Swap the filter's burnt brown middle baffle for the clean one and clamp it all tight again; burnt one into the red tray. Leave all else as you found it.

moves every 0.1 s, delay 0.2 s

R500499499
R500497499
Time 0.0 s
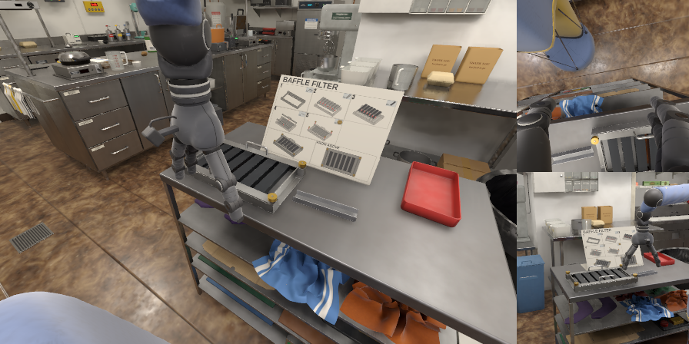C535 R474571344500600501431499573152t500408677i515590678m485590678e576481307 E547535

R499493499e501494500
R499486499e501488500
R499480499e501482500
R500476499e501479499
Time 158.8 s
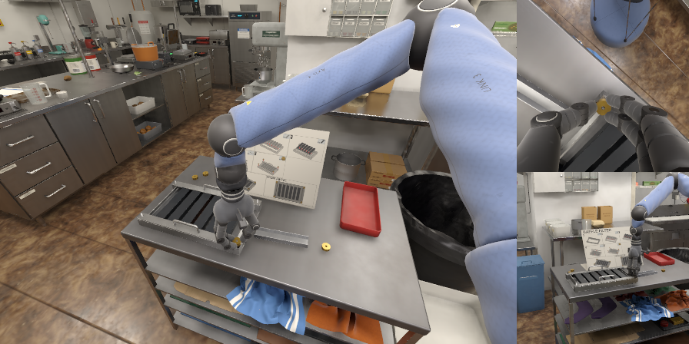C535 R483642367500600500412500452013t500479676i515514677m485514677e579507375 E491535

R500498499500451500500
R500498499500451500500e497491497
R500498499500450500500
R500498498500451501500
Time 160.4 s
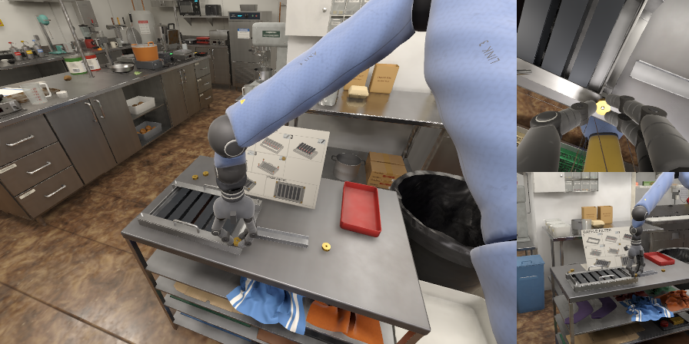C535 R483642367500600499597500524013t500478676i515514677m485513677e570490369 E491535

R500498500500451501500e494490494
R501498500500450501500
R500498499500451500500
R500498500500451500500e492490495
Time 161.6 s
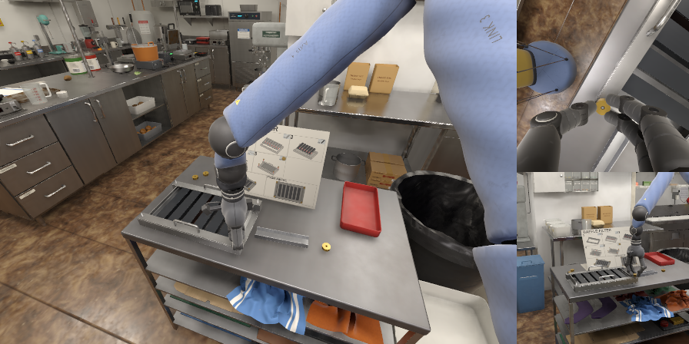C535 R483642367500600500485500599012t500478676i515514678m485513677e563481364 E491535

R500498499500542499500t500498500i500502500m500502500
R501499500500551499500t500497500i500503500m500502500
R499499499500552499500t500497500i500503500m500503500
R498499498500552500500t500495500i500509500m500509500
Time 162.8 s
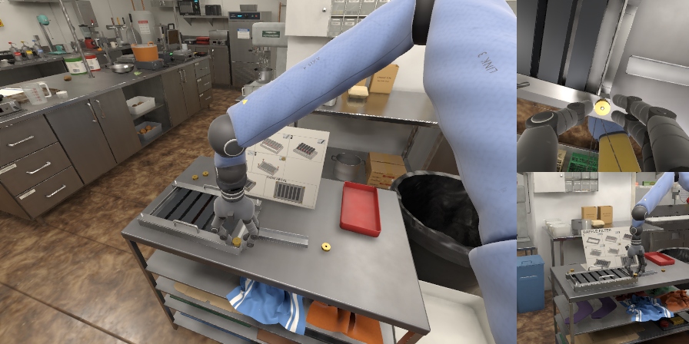C535 R483642367500600500598500480030t500473676i515525678m485526678e574497372 E491535

R499499499500549499500e506511504
R500499499500549499500
R498499498500548499500e504509503
R499499498500548499500
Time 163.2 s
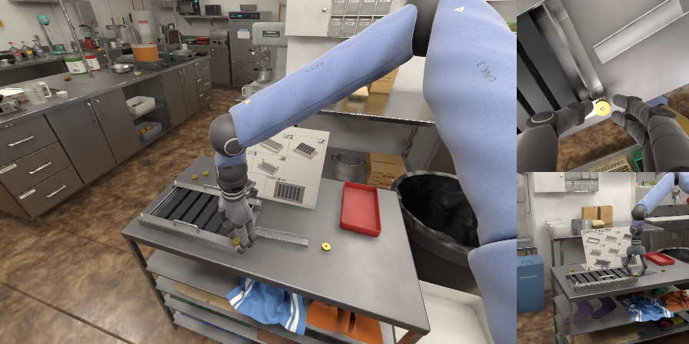C535 R483642367500600499554500416030t500473676i515525678m485526678e577503374 E491535

R499499499500549499500
R499499499501549500500e506510503
R500499499501549499500
R499499499500549499500
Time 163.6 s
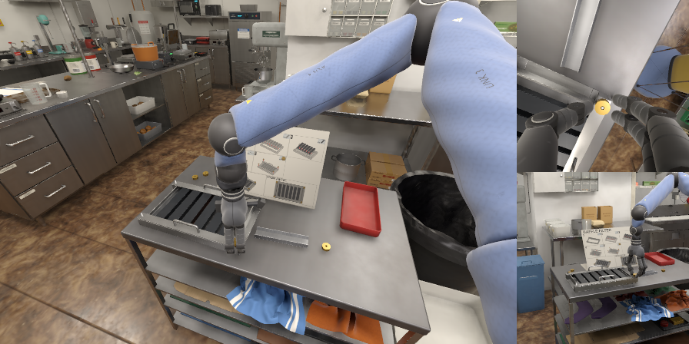C535 R483642367499600500486500401030t500473676i515525678m485526678e579506375 E491535

R499500499500548500500e505512503
R499499499500549500500
R499499498500548499500e503509503
R499499499500548499500e499500500
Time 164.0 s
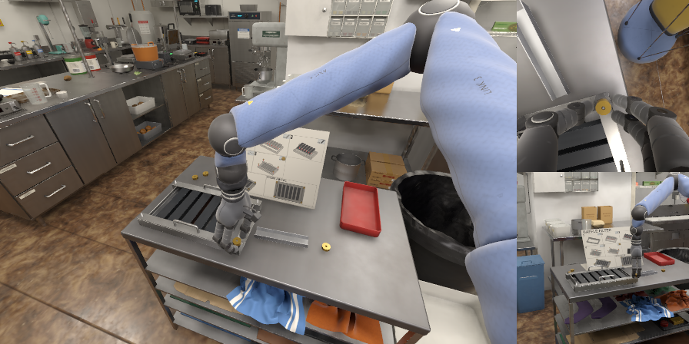C535 R483642367499600500431500428030t500473676i515525678m485526678e580510376 E491535

R499499499500547499500
R499498498500547500500e503505501
R499499498500548500500
R499499499500549499500e504510503
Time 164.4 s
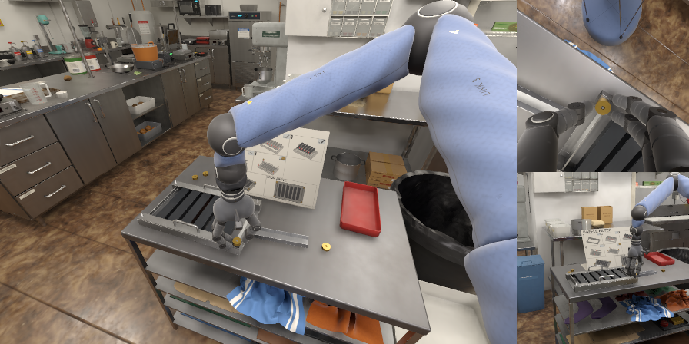C535 R483642367500600500401500489030t500473676i515525678m485526678e580510376 E491535

R499500499500549499500
R499499499500548499500e504509502
R499499499500548500500
R499498499501541500500
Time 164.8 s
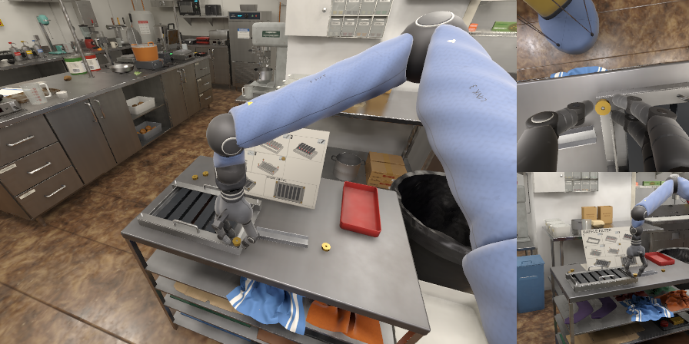C535 R483642367500600500422500563030t500473676i515525678m485526678e582515377 E491535

R500499499501523500500
R499499499500507500500e500500500
hold
hold
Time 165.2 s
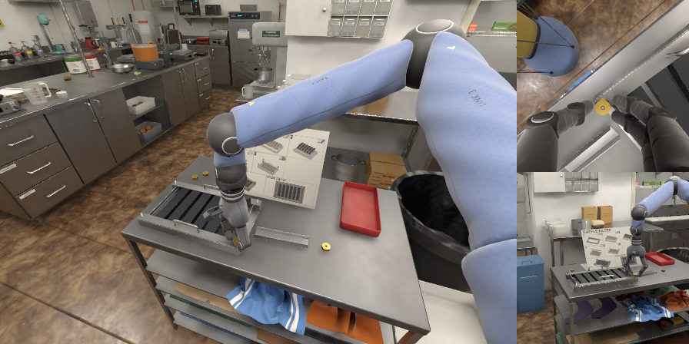C535 R483642367500600500452500588030t500473676i515525678m485526678e582517378 E491535

Rt500504500i500495500m500495500
R500498499
R500498499500499499500t500504500m500494500
Rt500504500i500495500m500494500
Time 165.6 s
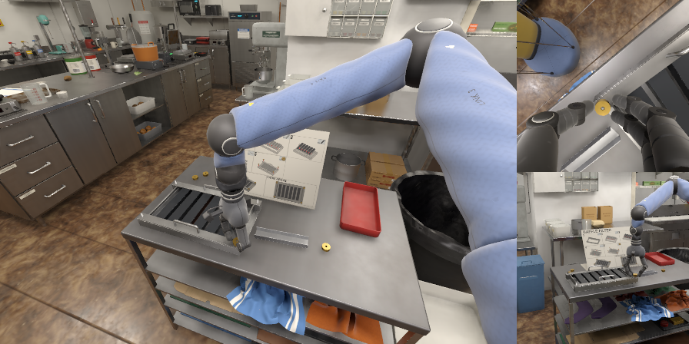C535 R483642367500600500451500587026t500475676i515523678m485524678e582517378 E491535

R499499499500498500500t500504500i500495500m500495500
R499499499500497500500t500499500i500495500m500494500
R499499499500495500500t500499500i500495500m500494500
R499499499500491500500t500501500i500499500m500499500
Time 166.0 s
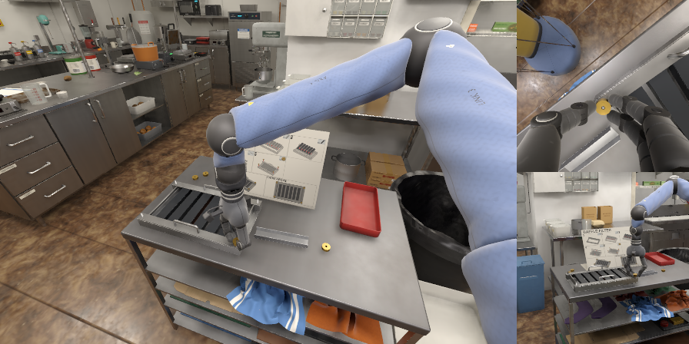C535 R483642367500600500449500586017t500477677i515518678m485517678e582517378 E491535

R500499499500478500500t500507498i500498499m500498498
R500499499500466500500t500510497i500496498m500496498e500494498
R499498499500457501500t500510496i500494497m500495497
R499498499500452501500t500511496i500492497m500493497
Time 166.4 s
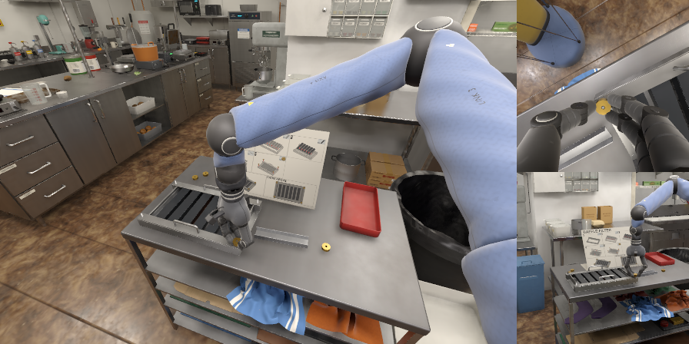C535 R483642367500600500431500573015t500478677i515517678m485515678e582516378 E491535

R499498499500451501500t500512496i500492497m500492497e500494498
R499498499501450500500t500511496
R499498498501450500500i500492497e497490497
R499498498500450500500
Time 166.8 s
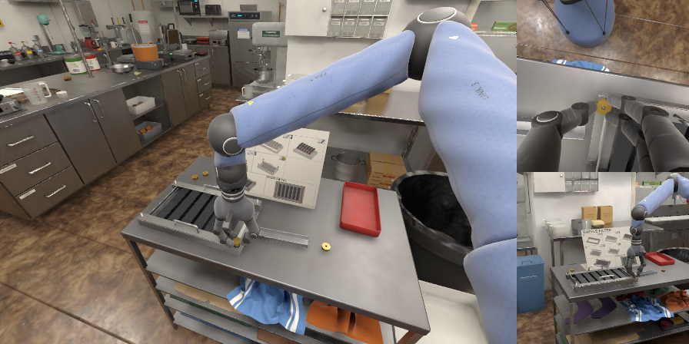C535 R483642367500600500400500504013t500479676i515516678m485515678e581512377 E491535

R499498498500451500500e499493498
R499498498500450501500e499491497
R499498498500450501500
R499498498500451500500
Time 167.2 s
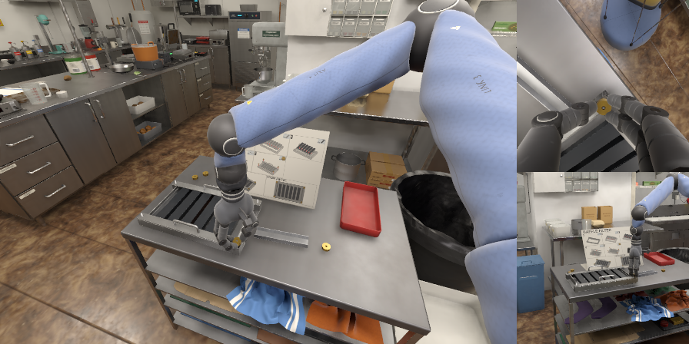C535 R483642367500600501417500444013t500479676i515516678m485515678e580509376 E491535

R499498498500451500500e497492497
R500498498500450500500
R500498498500450500500e497491497
R500498498500450500500
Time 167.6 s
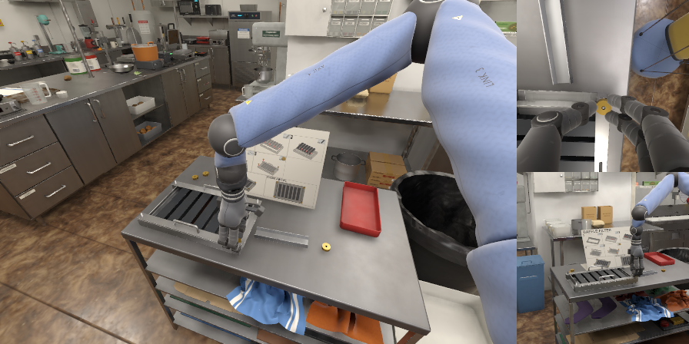C535 R483642367499600500483500401013t500479676i515516678m485515678e578504374 E491535

R500498498500451500500e497491497
R500498498500451500500
R500498499500450500500e496490496
R501498499500450500500
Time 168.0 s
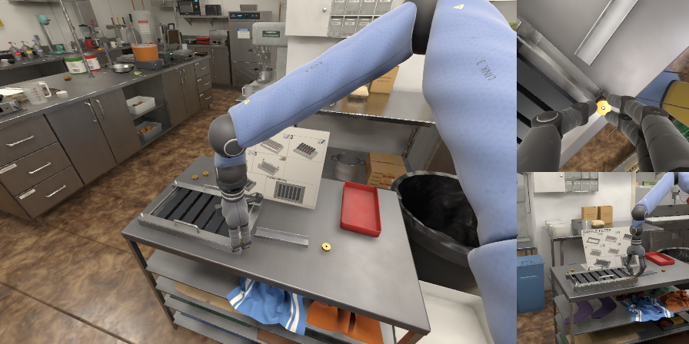C535 R483642367500600500552500415013t500479676i515516678m485514678e576500373 E491535

R501498499500450500500e496490496
R501498499500451500500
R501498499500451500500e495490496
R501498499500451500500
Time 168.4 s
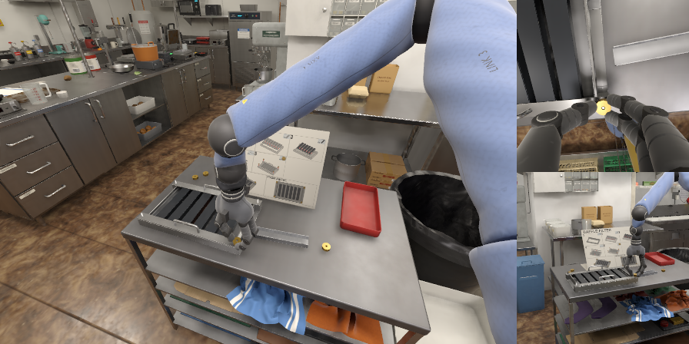C535 R483642367500600500593500462013t500479676i515515677m485514678e574496371 E491535

R501498500500450500500e495489495
R501498500500451500500
R501498500500451500500e494490495
R500498500500451500500
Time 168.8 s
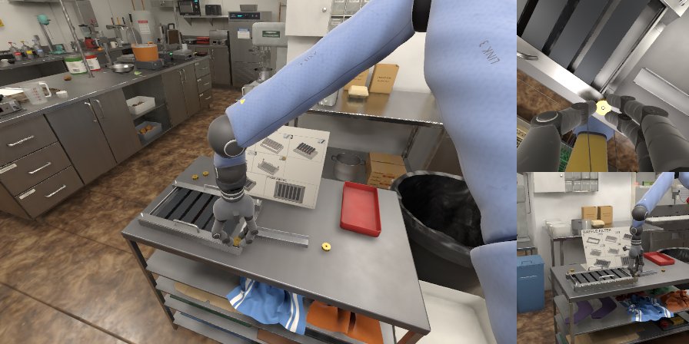C535 R483642367500600500595500533013t500478676i515515677m485514678e571491370 E491535

R500498500500450500500e493489495
R500498500500451500500
R500498500500450500500e493489495
R500498500500451500500
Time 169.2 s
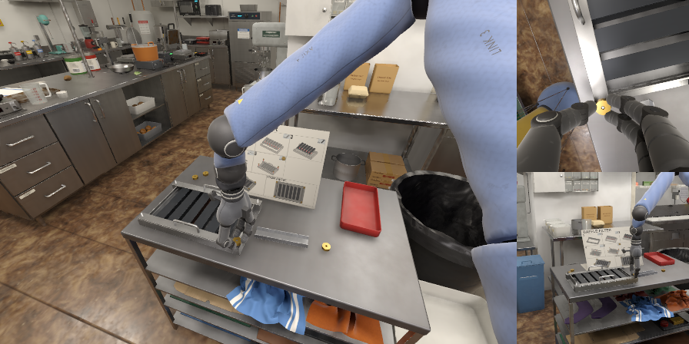C535 R483642367500600500542500591013t500478676i515515677m485514678e567486367 E491535

R500498500500456500500
R500498500500474500500e498495497
hold
hold
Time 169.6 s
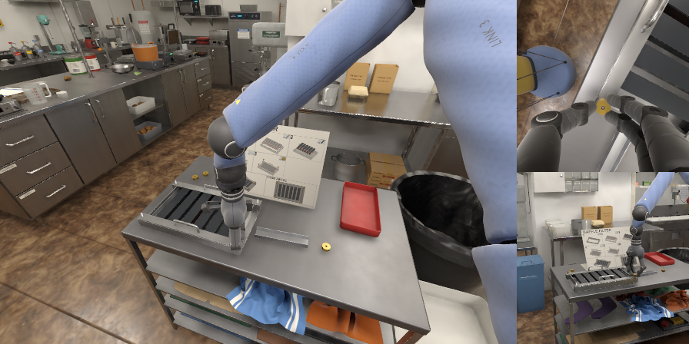C535 R483642367500600500487500599013t500479676i515515677m485514678e564483365 E491535

hold
R500498500500504500500t500508497i500496498m500496498
R500498500500509500500t500502500i500499500m500499500
R500499500500525500500t500499500i500501500m500501500e517523512
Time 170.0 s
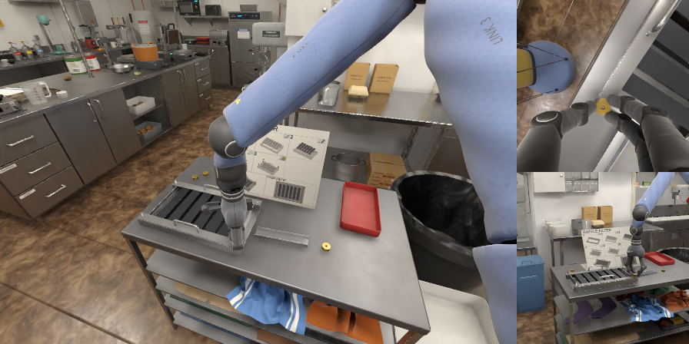C535 R483642367500600500486500599014t500478676i515515677m485514678e564482365 E491535

R500499500500542499500t500498500i500502500m500502500
R500499499500551499500t500497500i500504500m500504500
R499499499500552499500t500495500i500507500m500507500
R498499498500551499500t500495499i500509500m500509500
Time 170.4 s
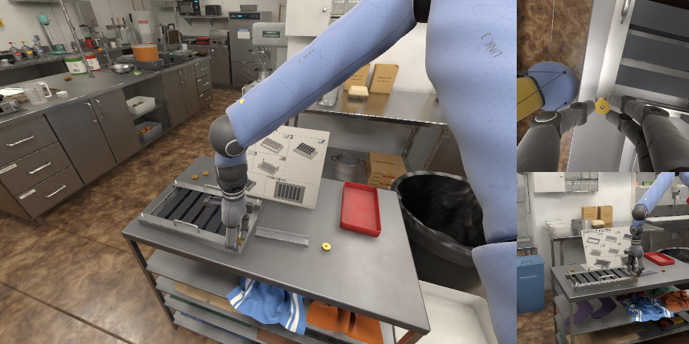C535 R483642367500600500527500596018t500475677i515517678m485516678e569488368 E491535

R499499499500551499500t500496499i500506500e508513506
R499499499501551499500t500500499
R499499499501551499500t500502500
R499500498500551500500e507513504
